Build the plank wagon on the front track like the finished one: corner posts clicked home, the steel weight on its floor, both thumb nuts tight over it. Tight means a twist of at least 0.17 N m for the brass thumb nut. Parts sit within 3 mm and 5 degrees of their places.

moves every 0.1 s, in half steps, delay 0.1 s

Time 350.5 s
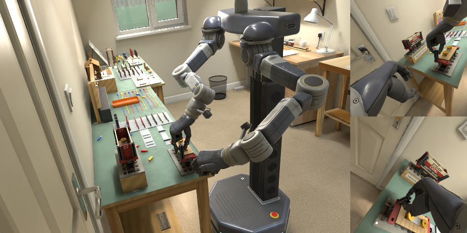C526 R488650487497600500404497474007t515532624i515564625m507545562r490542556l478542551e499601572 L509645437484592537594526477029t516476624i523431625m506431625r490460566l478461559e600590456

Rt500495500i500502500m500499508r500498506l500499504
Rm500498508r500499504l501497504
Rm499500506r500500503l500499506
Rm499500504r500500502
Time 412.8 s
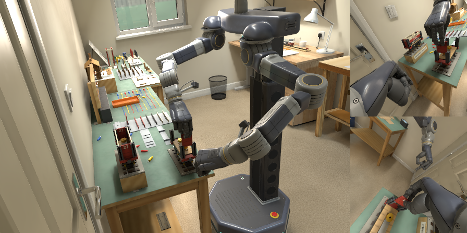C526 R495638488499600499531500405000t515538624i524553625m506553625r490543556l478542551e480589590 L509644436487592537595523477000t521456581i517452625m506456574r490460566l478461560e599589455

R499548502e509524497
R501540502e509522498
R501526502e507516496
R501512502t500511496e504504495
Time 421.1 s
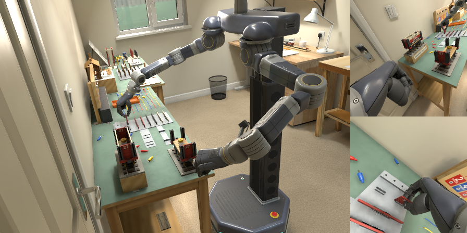C526 R407665613500600500404500471003t515536624i524555625m507555625r490541566l478539560e492600671 L509644437487592537595523477000t521456581i517452625m506456574r490460566l478461560e599589455

Rt501500500i499499500m499499500
R501500502t501505499i499498499m499499499r500500499l501500499
Rt501510497i499497498m499497498r500500497l501500497
Rt501512496i499496498m500496497
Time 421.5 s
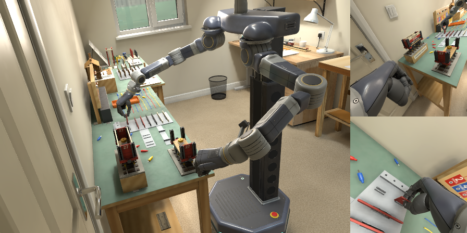C526 R407665613500600500404500471001t515537624i523553626m506553625r490541566l479539559e492600671 L509644437487592537595523477000t521456581i517452625m506456574r490460566l478461560e599589455

Rt501510496r500500497
R502490501t501510497i499494498m500494498r500500497l501500497
R502472501e494480505
R505454497500498500500m499494498r500500497
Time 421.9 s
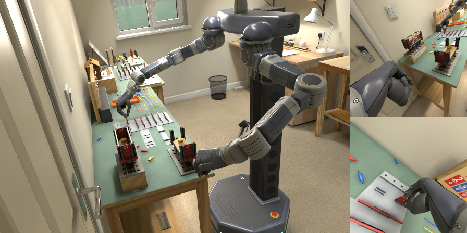C526 R407663613500600500404500471000t515538624i523553625m507553625r490540562l479539556e492600671 L509644437487592537595523477000t521456581i517452625m506456574r490460566l478461560e599589455

R514444488500492500500r500500497l500500498
R529446471499484502500
R545458453501476502500t500511496r500501497l500500498
R558468440501470502500e495484503
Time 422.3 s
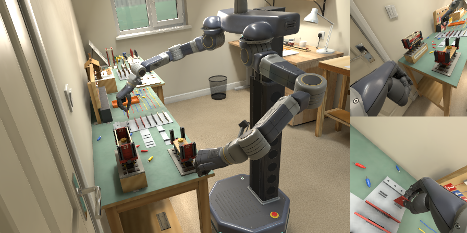C526 R411652609499600500407499463000t515538624i524553625m506553625r490540559l479539553e492594674 L509644437487592537595523477000t521456581i517452625m506456574r490460566l478461560e599589455

R562472433501466502500e495484503
R564474432501464504500r499501499l500501499e494488498
R567474430501462504500e491488495
R567474430503462503500
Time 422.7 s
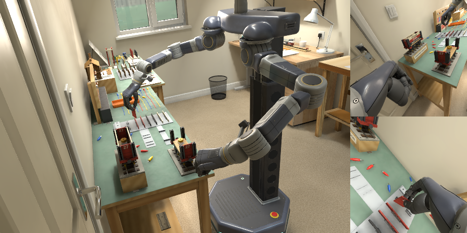C526 R425646594495600501420497440000t515538624i524553625m506553625r490541557l479540552e492591674 L509644436487592537595523477000t521456581i517452625m506456574r490460566l478461560e599589455

R567474430503464503500r500502499l500501499
R565474430501464504500
R567474430501464502500e476484476
R567472430501464502500e473480473
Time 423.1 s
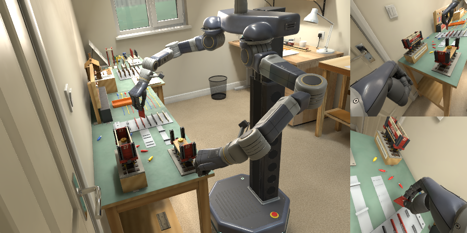C526 R439641578492600501440496420000t515538624i524553625m506553625r490543556l478541551e488589672 L509644436487592537595523477000t521456581i517452625m506456574r490460566l478461560e599589455

R564472432501464504500e472482469
R564474432501464504500e470488460
R566474432501464502500e470488455
R566474432501464502500e469484451
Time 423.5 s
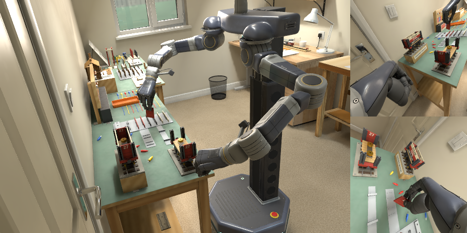C526 R453635562489599501464496407000t515538624i524553625m506553625r490543556l478541551e482585665 L509644436487592537595523477000t521456581i517452625m506456574r490460566l478461560e599589455

R566474432501464504500e469482445
R566472432501464504500e470482441
R566472432501464502500
R564474432501464502500
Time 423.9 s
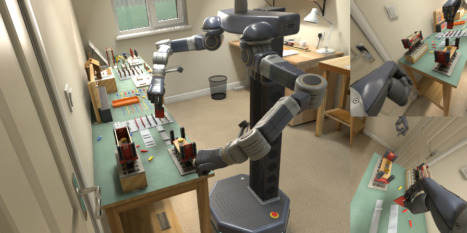C526 R467629546486599499491497400000t515538624i524553625m506553625r490543556l478541551e475581653 L509644436487592537595523477000t521456581i517452625m506456574r490460566l478461560e599589455

R564474432501464504500
R561476437501466504500e483482426
R554480445501470502500
R544498457499476502500
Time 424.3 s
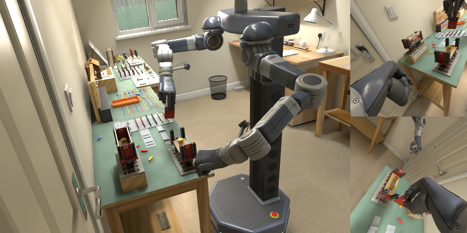C526 R480624531484599496518499402000t515538624i524553625m506553625r490543556l478541551e470578637 L509644436487592537595523477000t521456581i517452625m506456574r490460566l478461560e599589455

R531520472499484502500
R517532484499490502500
R507534496
R504526501t499510497l500501500
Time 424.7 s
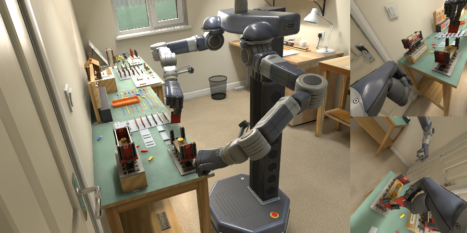C526 R486628525483598495529500404000t515538624i524553625m506553625r490543556l478541551e470580628 L509644436487592537595523477000t521456581i517452625m506456574r490460566l478461560e599589455

R501512502
R501502502500500500500
R501498502
hold
hold
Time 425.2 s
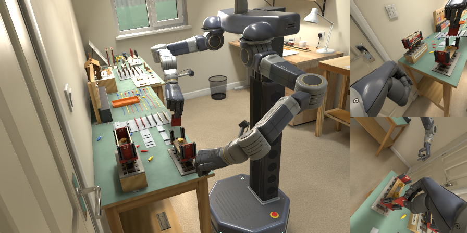C526 R486631525483598495529500404000t514538624i523552625m506553625r490543556l478542551e470582628 L509644436487592537595523477000t521456581i517452625m506456574r490460566l478461560e599589455

hold
R501498504
hold
R501498504
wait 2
R504504501498502501500i499496499m500494497
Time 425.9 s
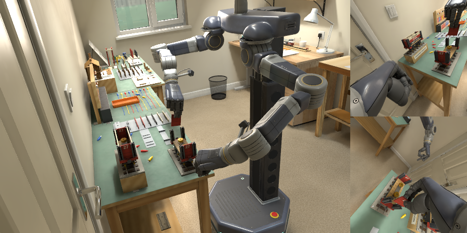C526 R486631525483598495529500404000t514538624i523552625m506553625r490543556l478542551e470582628 L509644436487592537595523477000t521456581i517452625m506456574r490460566l478461560e599589455

R504508501496502501500
R504508501496502501500e500504506
R504508501495502503500e500498500
R503510503498502501500e501500498
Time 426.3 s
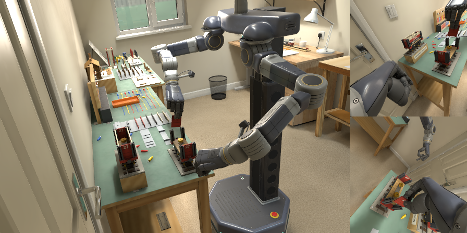C526 R486632525483598493527498404000t514538624i523553626m507553625r490543556l478542551e470583629 L509644436487592537595523477000t521456581i517452625m506456574r490460566l478461560e599589455

R503510503e502510501
R503508503501500498500e501506496
R503504503501500496500e501504498
R501502502502500492500
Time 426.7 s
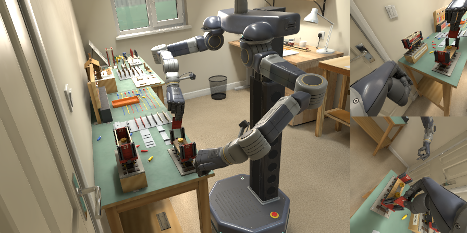C526 R487635525483598492527497404000t514538624i523553626m507553625r490543556l478542551e470584629 L509644436487592537595523477000t521456581i517452625m506456574r490460566l478461560e599589455

R498502501503500489500
R494502500503500489500
R494502500504500487500
R494502500504500487500
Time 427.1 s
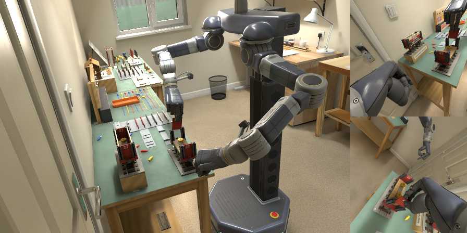C526 R486635524490599494526497404000t514538624i523553626m507553625r490543556l478542551e470585629 L509644436487592537595523477000t521456581i517452625m506456574r490460566l478461560e599589455

R494502500503500489500
R496502501502500492500
R496502501
hold
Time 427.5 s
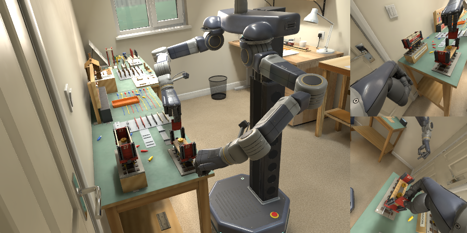C526 R485636524498600497526498404000t514538624i523553626m507553625r490543556l478542551e471587628 L509644436487592537595523477000t521456581i517452625m506456574r490460566l478461560e599589455

hold
hold
R501516502
R501536502498500499500
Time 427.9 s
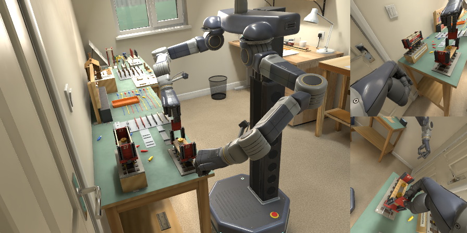C526 R484637524499600497526498404000t514538624i523553626m507553625r490543556l478542551e471588627 L509644436487592537595523477000t521456581i517452625m506456574r490460566l478461560e599589455

R501546504499500498500e506524500
R499548504e506522500
R499540502e505520497
R501526502
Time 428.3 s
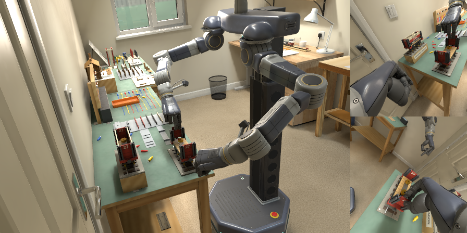C526 R484647524500600497526497404000t514538624i523553626m507553625r490543556l478542551e472592628 L509644436487592537595523477000t521456581i517452625m506456574r490460566l478461560e599589455

R501512502501498498500
R501502502
R501500502500500500500
hold
